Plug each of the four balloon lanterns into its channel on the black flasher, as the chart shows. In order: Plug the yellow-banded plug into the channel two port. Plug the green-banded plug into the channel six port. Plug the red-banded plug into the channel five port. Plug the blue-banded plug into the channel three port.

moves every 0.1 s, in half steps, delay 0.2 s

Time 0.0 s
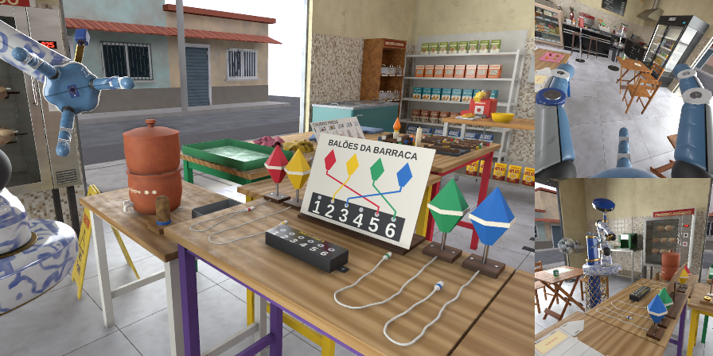C517 R428513392544508410412523459142t500418647i571541647m429541647e335470419

hold
B501497500
B505489500
B509478501
B514467501
B518458501
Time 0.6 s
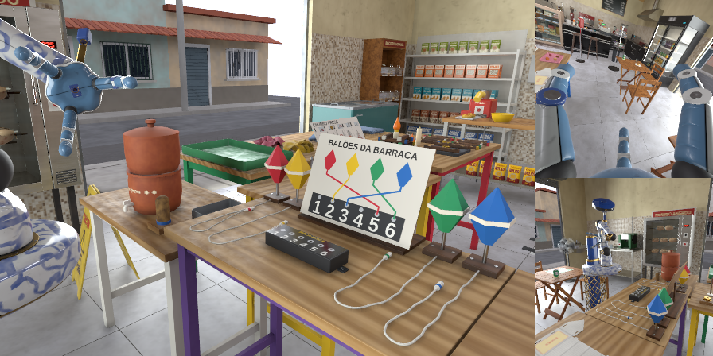C517 R431512391544507410412524459142t500418647i571541647m429541647e337470418

B521450501
B523444501
B525440501
B526439502
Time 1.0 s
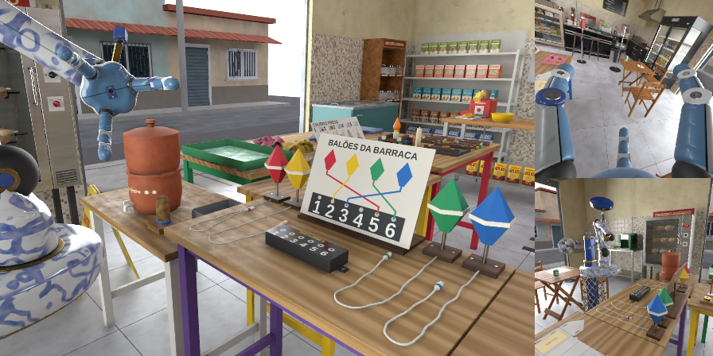C517 R450513383544507411412523459142t500418647i571541647m429541647e354470411

B525439502
B524441501
B522447501
B520454501
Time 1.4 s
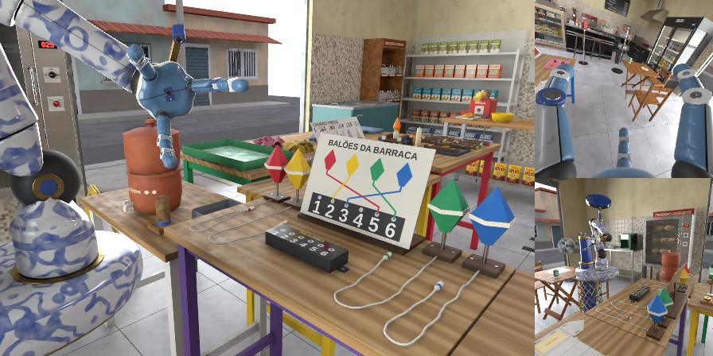C517 R477513373544508411412523458142t500418647i571541647m429541647e380470401

B516462501
B511473501
B506484501
hold
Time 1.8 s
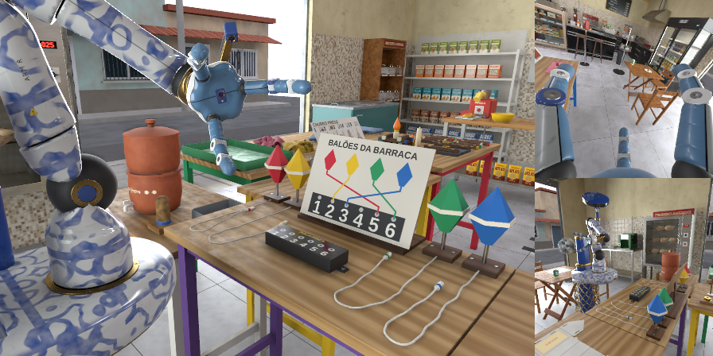C517 R496513366545508411412523458142t500418647i571541647m429541647e400470393

hold
hold
hold
hold
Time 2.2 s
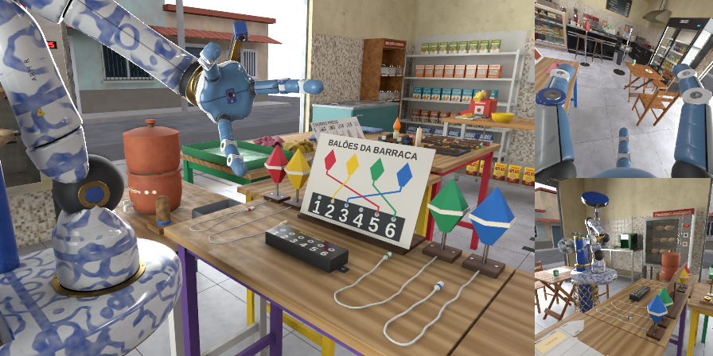C517 R498513366545508411412523458142t500418647i571541647m429541647e404470391

hold
hold
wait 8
R515506513504494498500t500502500i499499500m501499500
R533512525507486498500t500507500i494497500m506497500
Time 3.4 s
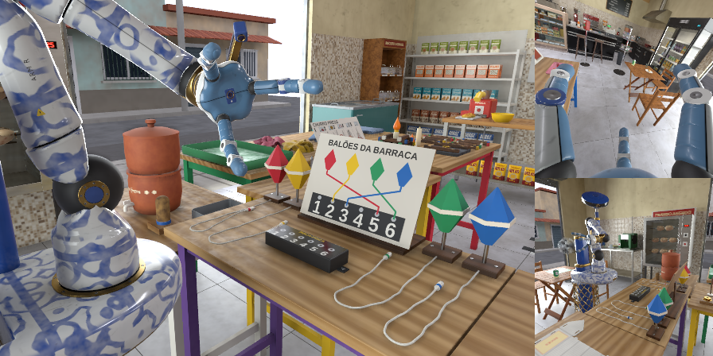C517 R498513366545508411412523458142t500418647i571541647m429541647e404470391

R549520541509478495500t500512500i490494500m510494500
R559526552512472495500t500511500i490495500m510495500
R563530565517470496500t500509499i491495499m509495499
R566534576521466497500t500506500i491495500m509495500
